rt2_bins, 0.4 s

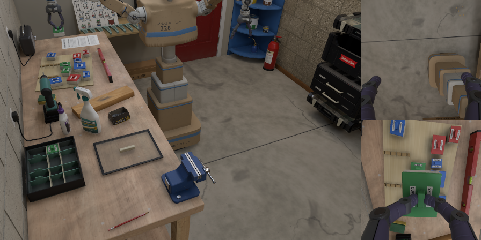R 14 -781 1198, 0 0 -100, 8 100 0, 5, tips 0 -11 145, 0 11 146. L 439 357 1148, 0 0 -100, 0 -100 0, 126, tips 0 75 146, 0 -74 147. Base. Camera 2053 -786 1965, -71 31 -63, 38 92 2

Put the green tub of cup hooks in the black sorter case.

0 128 128 128 128 128 128 255 128 128 128 128 128 128 128 128 128 128 128 128 0 128 128 128 128 128 128 165 122 128
